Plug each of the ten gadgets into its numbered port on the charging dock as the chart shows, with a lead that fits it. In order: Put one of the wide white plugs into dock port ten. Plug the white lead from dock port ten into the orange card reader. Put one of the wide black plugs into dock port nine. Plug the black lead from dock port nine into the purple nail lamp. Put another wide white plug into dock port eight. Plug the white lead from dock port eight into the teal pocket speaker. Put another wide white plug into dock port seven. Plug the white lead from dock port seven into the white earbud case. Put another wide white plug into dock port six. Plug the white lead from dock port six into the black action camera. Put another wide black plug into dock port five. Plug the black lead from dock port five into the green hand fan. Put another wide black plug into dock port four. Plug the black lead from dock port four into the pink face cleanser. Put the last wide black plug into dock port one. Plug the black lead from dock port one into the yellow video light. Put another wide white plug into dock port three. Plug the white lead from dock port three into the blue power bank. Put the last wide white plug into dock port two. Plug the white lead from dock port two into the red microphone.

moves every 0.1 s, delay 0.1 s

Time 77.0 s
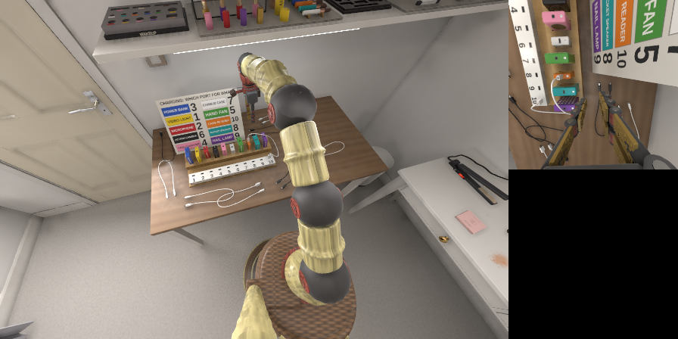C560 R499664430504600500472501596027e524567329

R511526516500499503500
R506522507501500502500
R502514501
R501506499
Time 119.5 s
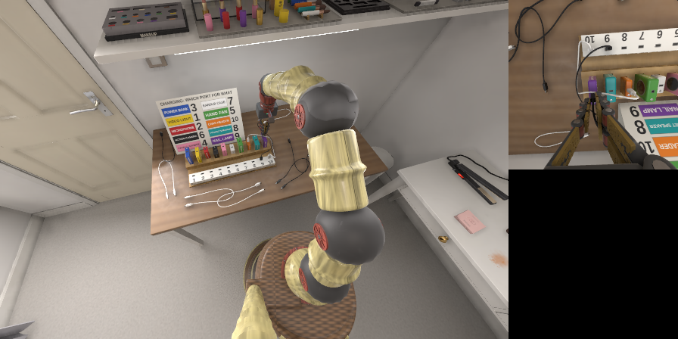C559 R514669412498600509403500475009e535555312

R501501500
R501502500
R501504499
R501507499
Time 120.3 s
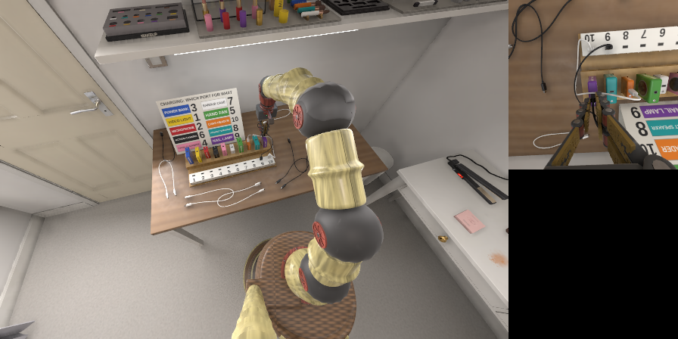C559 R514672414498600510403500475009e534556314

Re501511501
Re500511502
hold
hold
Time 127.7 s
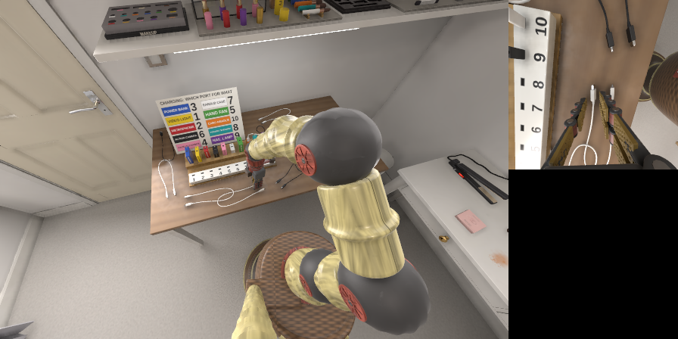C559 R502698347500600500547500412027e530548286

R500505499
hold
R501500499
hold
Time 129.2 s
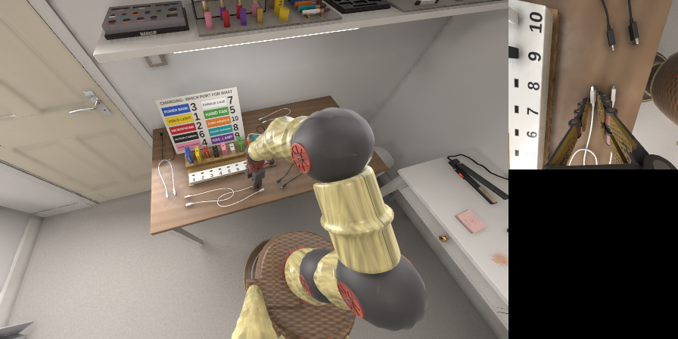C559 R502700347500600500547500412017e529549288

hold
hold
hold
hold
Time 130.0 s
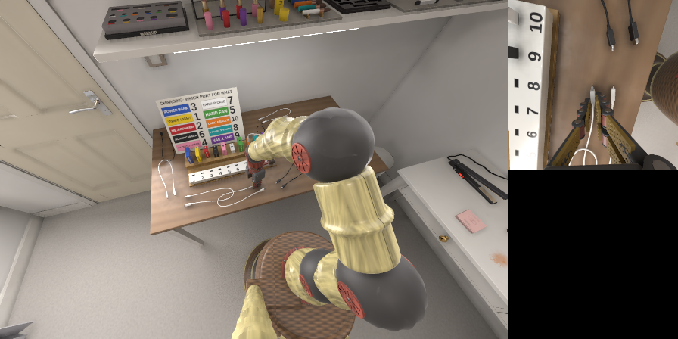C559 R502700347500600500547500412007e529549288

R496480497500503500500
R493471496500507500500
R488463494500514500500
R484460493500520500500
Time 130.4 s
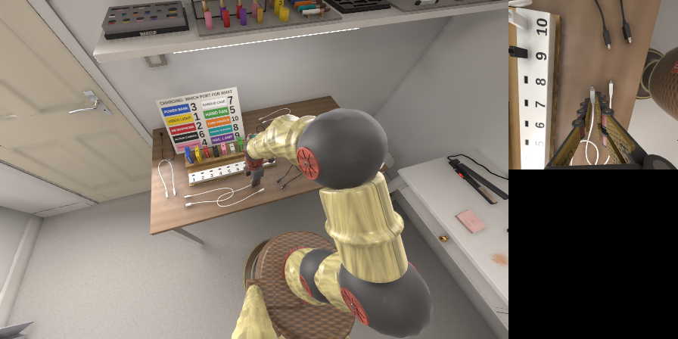C559 R500693346500600500543500410007e531546283

R480457491500525500500
R478457490499527500500
R476457490499528500500
R475458490499529500500
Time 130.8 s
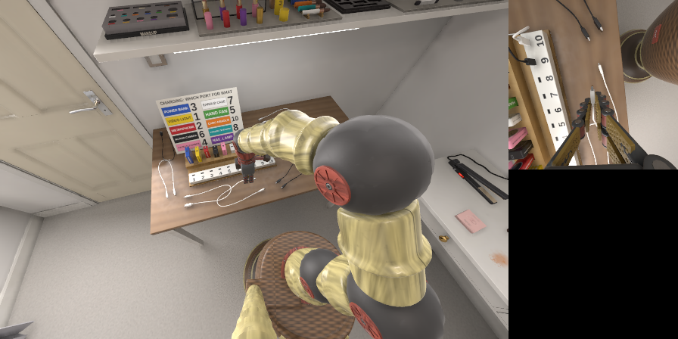C559 R492676343500600501510501401007e533539273

R475457490500529501500
R477456489500529501500
R478456489500529502500
R479456491501528502500
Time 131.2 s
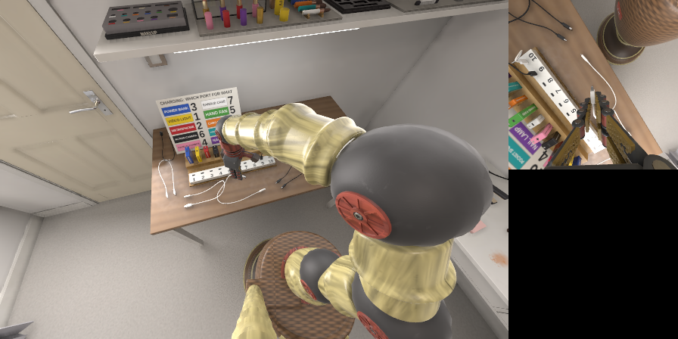C559 R481658339500600501469501405007e535535265

R480456492502528504500
R481455492503528505500
R484455493504527507500
R486456494505526509500
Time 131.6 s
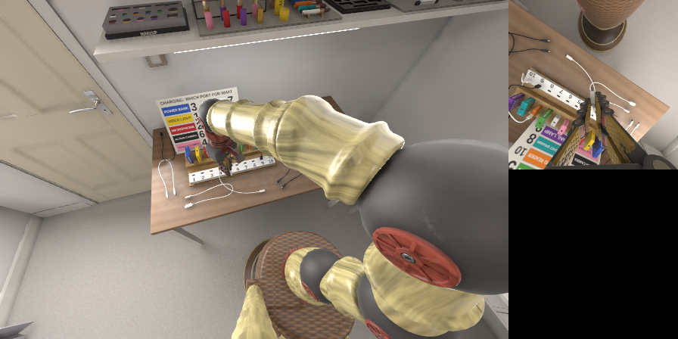C559 R473640335496600505433501426007e539532258

R488457495505525511500
R489457495505524512500
R491457496504524513500
R492457497504524514500
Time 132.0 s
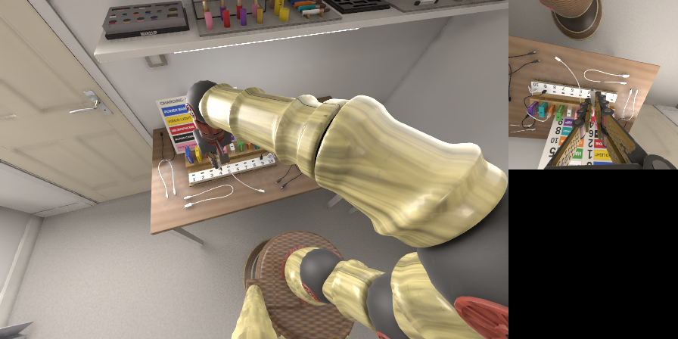C559 R467622333485598516411494455007e547529248

R494457498503523514500
R495456498503522515500
R496456498502522516500
R498455498500522516500
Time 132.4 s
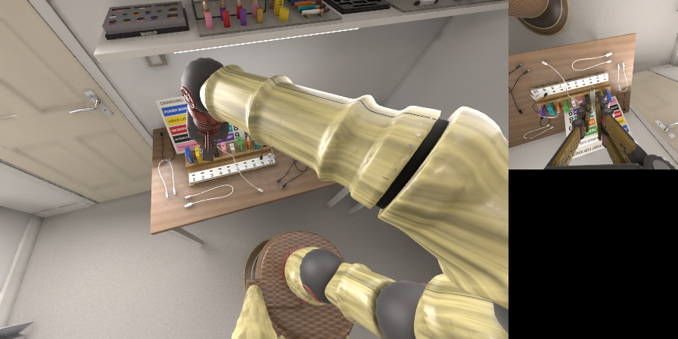C559 R463604333473592527404476487007e556529240

R501453500498523515500
R504453502497523515500
R509454504496524513500
R516456506495524512500
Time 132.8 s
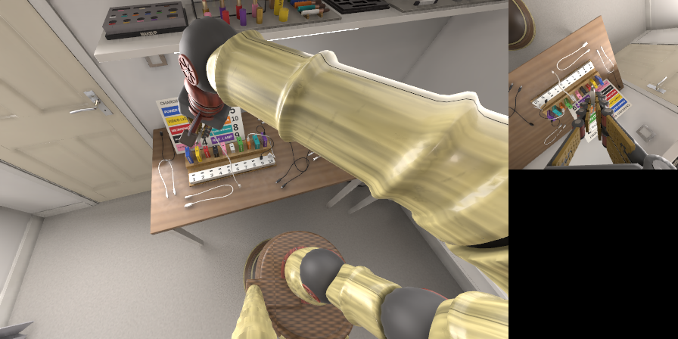C559 R463585333463586536413455519007e562529234

R523459511494524511500
R529463514494525510500
R533467516495525508500
R535471518495525508500
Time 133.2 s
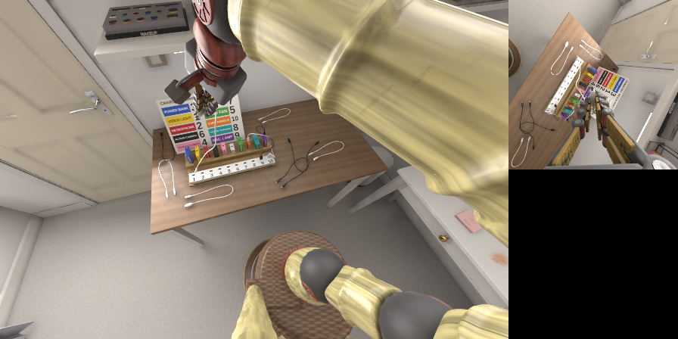C559 R472568338463583542434445551007e563529230

R538475519495524507500
R541479521496524506500
R545484523498521504500
R547487525499518502500
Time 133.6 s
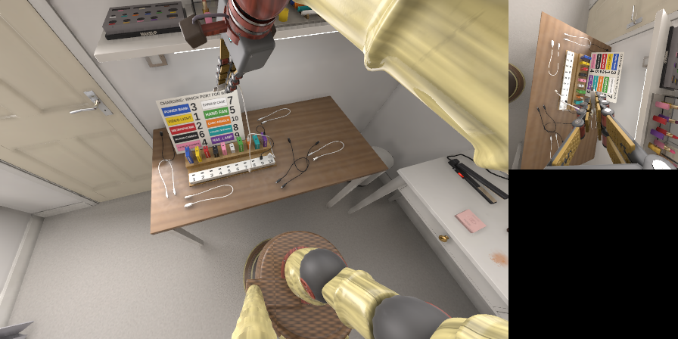C559 R487558346469583547463444574007e560528227

R551492526501513498500
R553495528502509495500
R554498529503505493500
R554502529503503491500
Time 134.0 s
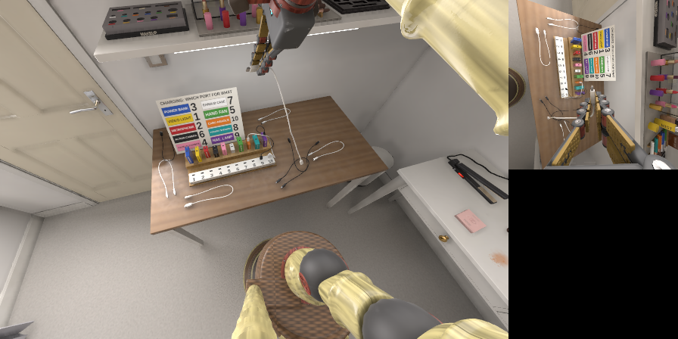C559 R508554357479583552479444580007e555528227

R554505530503503491500
R554508530502503491500
R553512529501502491500
R552516529501502492500
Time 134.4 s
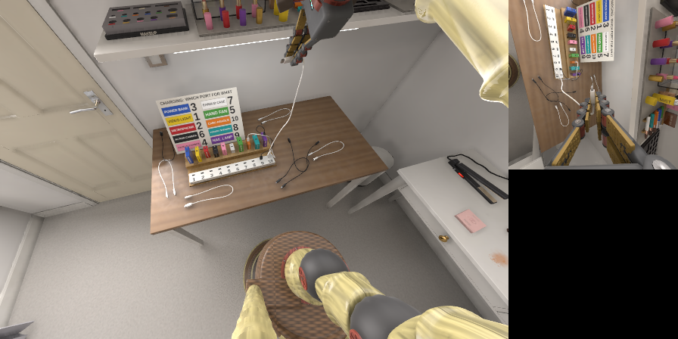C559 R530556370490583555477444580007e550527232

R550520529501502492500
R548525529501502493500
R542532527501501494500
R535539525500501495500
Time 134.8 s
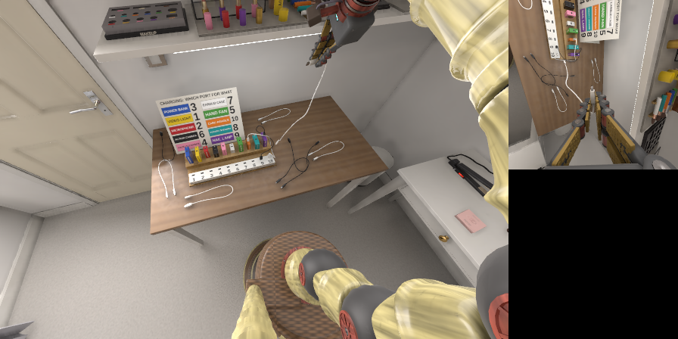C559 R550564383499583556474446580007e548526241

R524547520498501496500
R513553514497500497500
R500557507495499499500
R490556502492499501500
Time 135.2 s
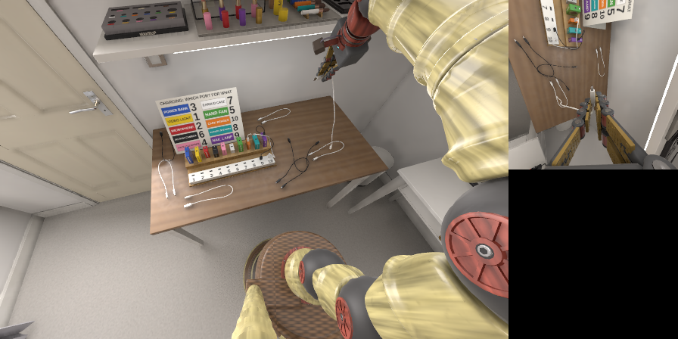C559 R561583392504585553472450582007e548527250

R484555498489500501500
R481553496488500501500
R480549494488500499500
R479547492488501498500
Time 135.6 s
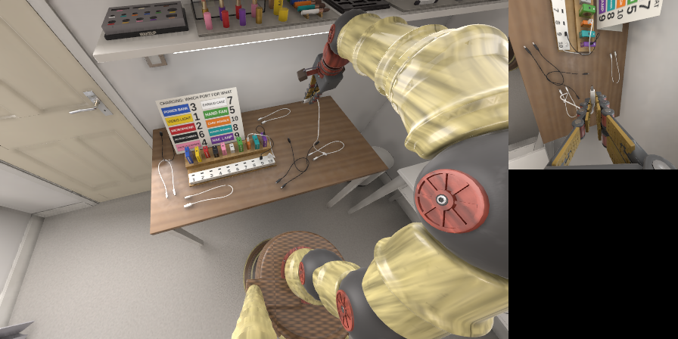C559 R555607392503591541473462588007e549529260

R480544492489502495500
R482542492490502492500
R484541492491502489500
R486540493492502487500
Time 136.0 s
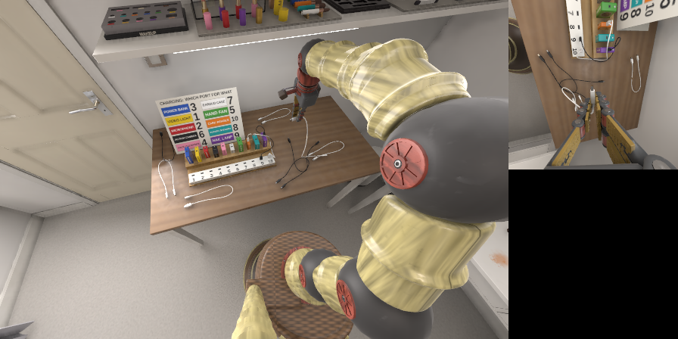C559 R546627389511596525473479594007e546532271

R488540494494502486500
R490541495496501485500
R492542495498500484500
R494544495500500484500
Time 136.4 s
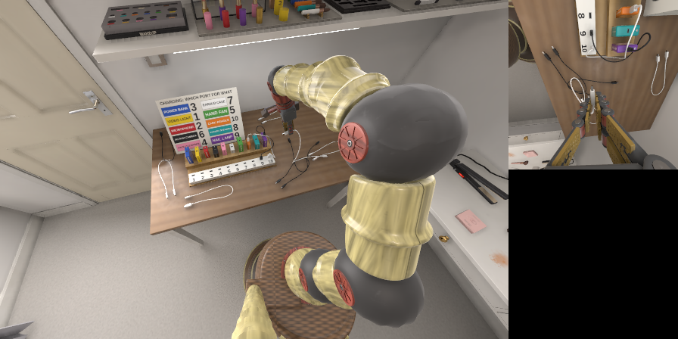C559 R541645387531594515473494596007e540537283

R496546496501500485500
R498548497502500486500
R499550497503500487500
R499550497503499490500
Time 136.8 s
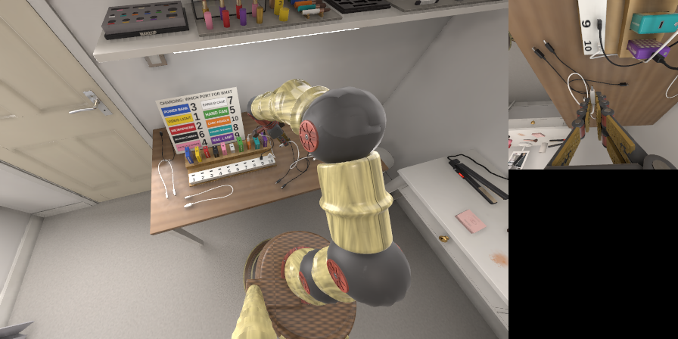C559 R539665386552584514473500596007e531546295

R499546497503499494500
R499539497502500497500
R498530497501500499500
R497521498
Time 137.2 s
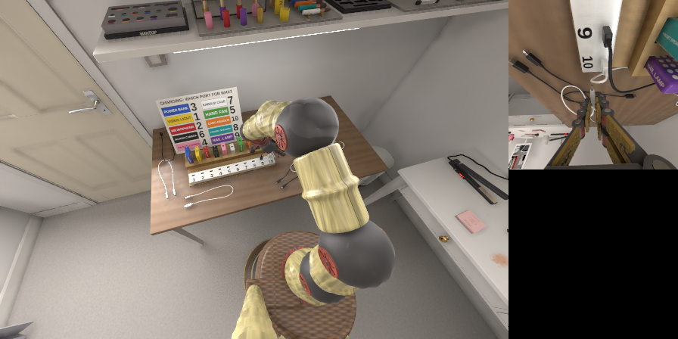C559 R538685385562577517473500596007e524558304

R498512498
R500506498
Re499510499
R501499499500500500500
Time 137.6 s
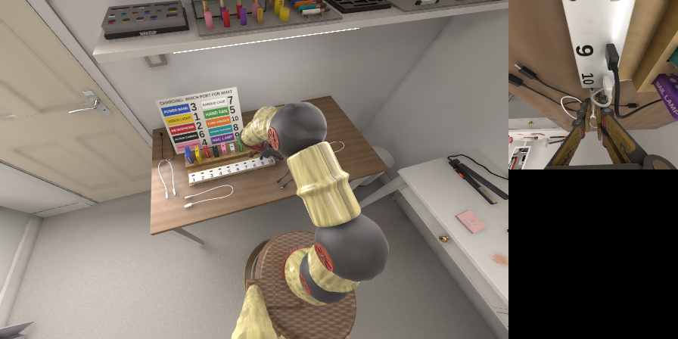C559 R537692385562577517473500596007e522561307

hold
hold
hold
hold
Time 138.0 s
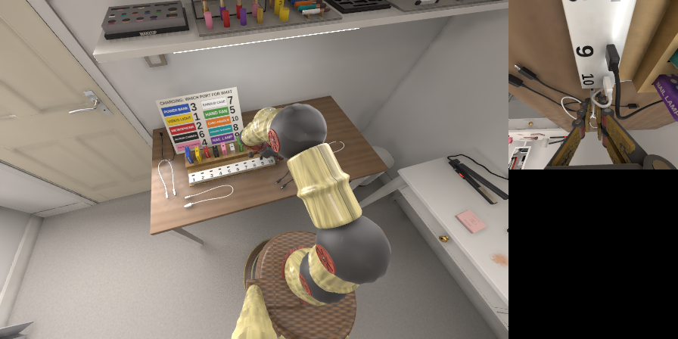C559 R537692385562577517473500596007e522562307

hold
R501499499500500500509
R499499499
R497498498
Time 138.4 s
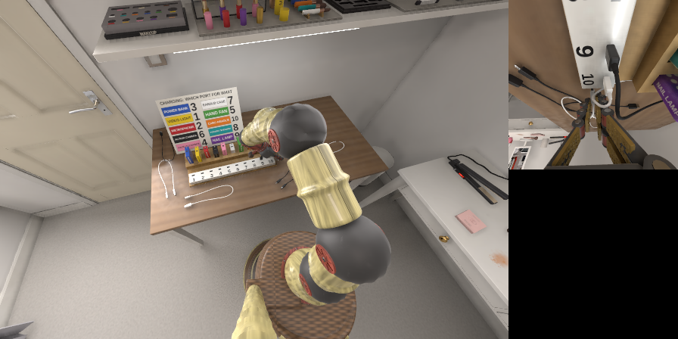C559 R537692385562577517473500596007e522562307

R495498497500500501500
R495498497500500502500
R497498498498500507500
R499497498496500513500
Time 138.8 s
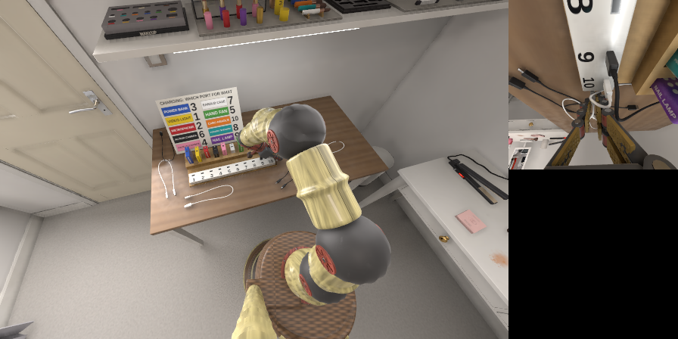C559 R535692384561577517473500596008e522562306

R499496498495500517500
R499496499495500517500
R500497499495500517500
R501496500495501518500
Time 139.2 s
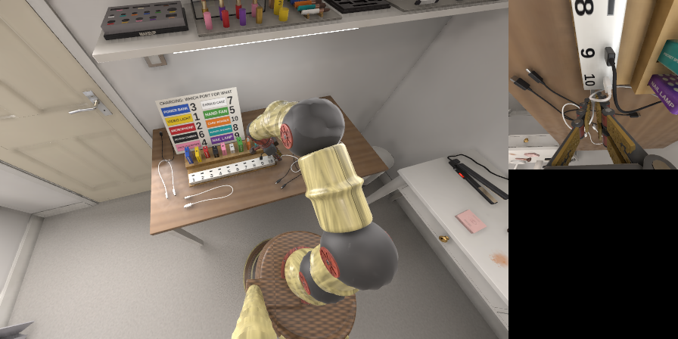C559 R534692384544589512473500596009e528557304

R501496499495501518500
R502497499495500518500
R501497499495500518500
R501497499495500518500
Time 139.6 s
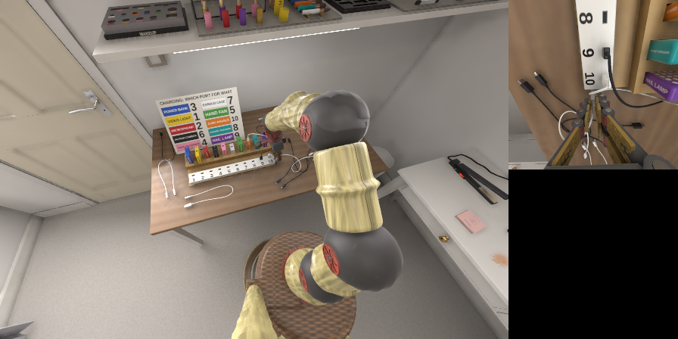C559 R535691384520598505473500596009e536553304

R501498499495500518500
R501498499495500518500
R501497499495501518500
R500498499495501518500
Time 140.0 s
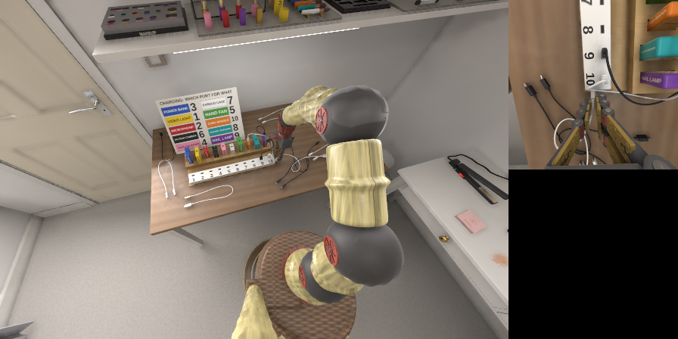C559 R535691384494600498473500596009e544553306

R500498498496500515500
R500498499498500511500
R500498499499500506500
hold
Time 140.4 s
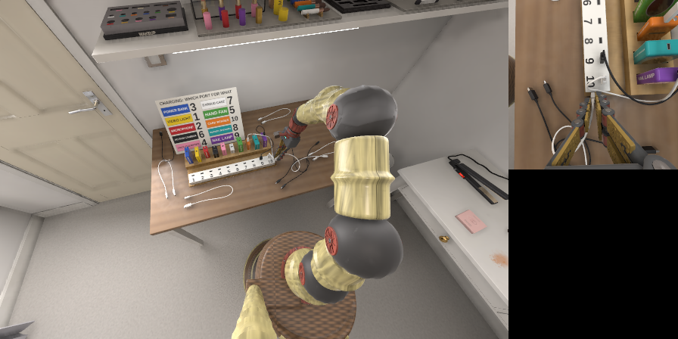C559 R534690384473596493473500596009e550555309

hold
R500498498500500500490
hold
hold
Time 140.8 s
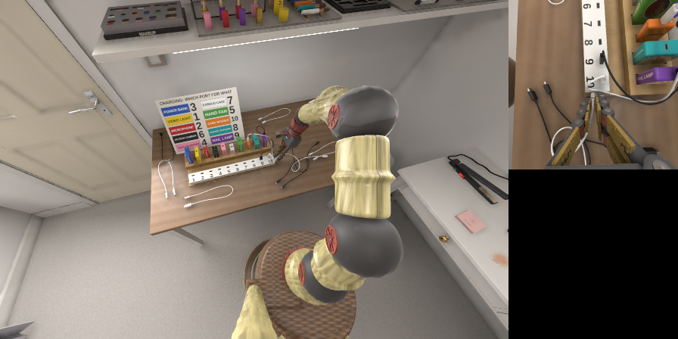C559 R535690384472596492473500596008e551555310

hold
hold
hold
hold
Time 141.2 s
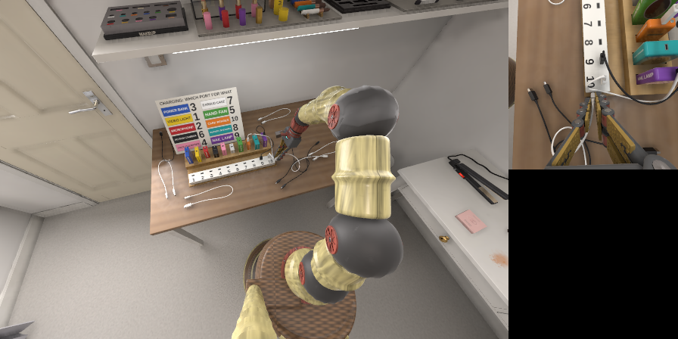C559 R535690384472596492473500596008e551555310

hold
hold
R503497500
R506495501
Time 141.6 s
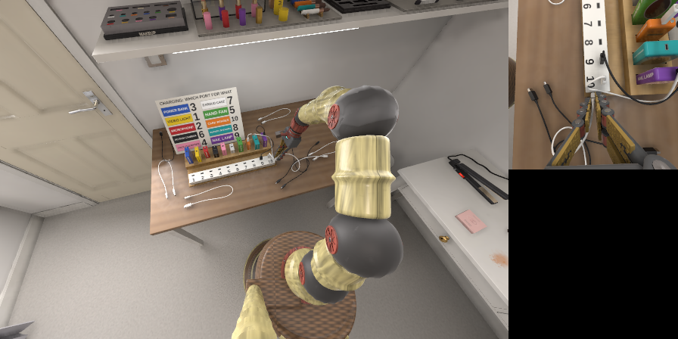C559 R535690384472596492473500596007e551555310

R508491502
R509488501
R507488501
R504490500
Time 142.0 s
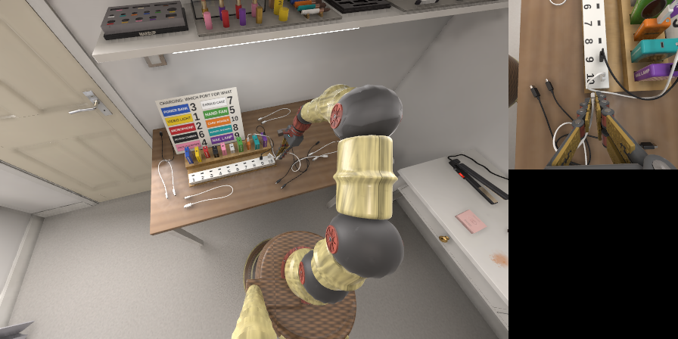C559 R537688385472596492473500596007e552554309

R502494500
hold
hold
hold
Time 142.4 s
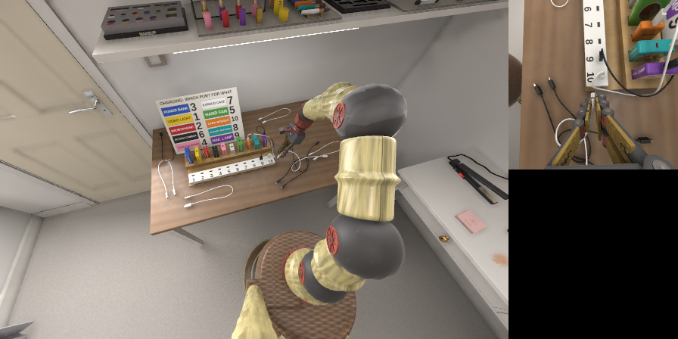C559 R538685385472596492473500596007e552554308

R500491499
R500482499
R500467499500500499500
R498455498
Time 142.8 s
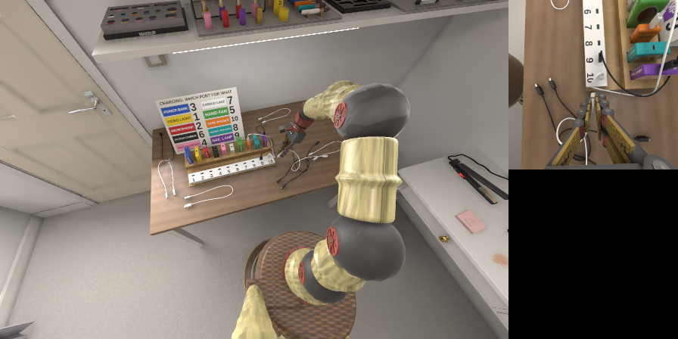C559 R538682385472596493473500596007e552552306

R493447499501500496500
R486448497501500494500
R474455496502500491500
R464465495502500489500
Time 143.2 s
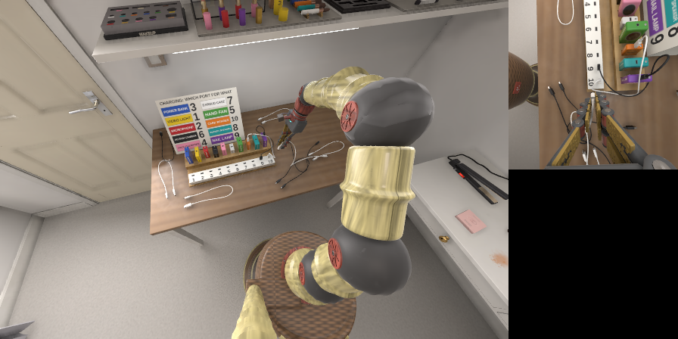C559 R535662385477597494474500596007e549544297

R455480494503500489500
R451494494503501490500
R453510493503501491500
R459523494502500493500
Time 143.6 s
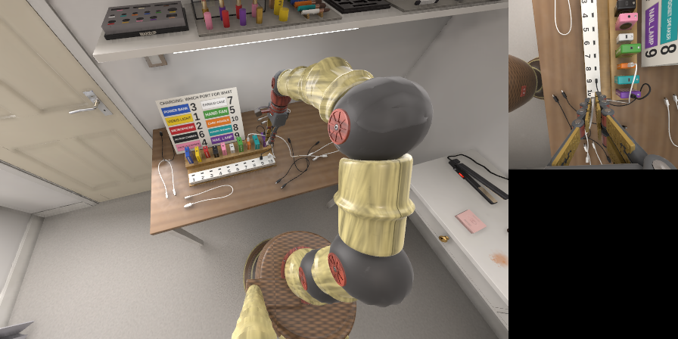C559 R517654383493600498474500597007e540540291

R471532495502500495500
R481534496502500496500
R490530496
R496524497501500499500
